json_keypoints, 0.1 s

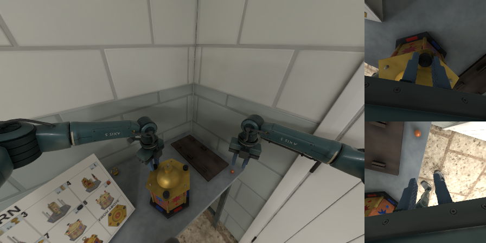R 479 -283 162, 0 0 -100, -48 -88 0, 31. L 500 93 156, 0 -1 -100, 83 -56 1, 24. Base. Camera 119 -6 618, 85 -6 -53, -7 -100 0
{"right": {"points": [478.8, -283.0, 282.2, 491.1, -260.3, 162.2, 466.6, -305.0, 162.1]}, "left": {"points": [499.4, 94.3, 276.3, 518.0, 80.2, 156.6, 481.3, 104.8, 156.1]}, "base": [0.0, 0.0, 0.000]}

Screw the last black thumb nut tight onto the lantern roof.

{"right": {"points": [478.7, -283.2, 282.7, 491.0, -260.5, 162.8, 466.5, -305.1, 162.6]}, "left": {"points": [499.8, 95.2, 276.3, 511.0, 82.1, 156.4, 488.7, 106.7, 156.3]}, "base": [0.1, 0.0, 0.000]}
